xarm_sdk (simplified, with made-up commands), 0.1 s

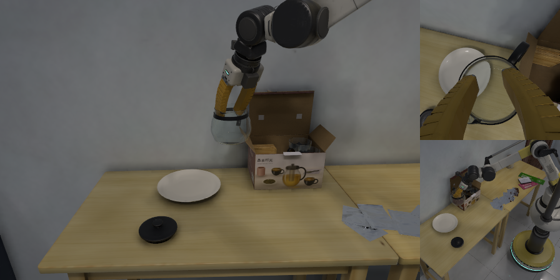R 594 502 253, 45 21 -87, 44 -90 1, 38. Camera -179 553 475, 93 0 -36, -1 -100 -3
arm.set_servo_cartesian([594.1, 502.0, 252.9, 179.4, -30.0, 26.2])
arm.set_gripper_position(293)

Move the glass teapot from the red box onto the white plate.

arm.set_servo_cartesian([601.3, 551.3, 240.9, 179.9, -30.2, 30.7])
arm.set_gripper_position(329)
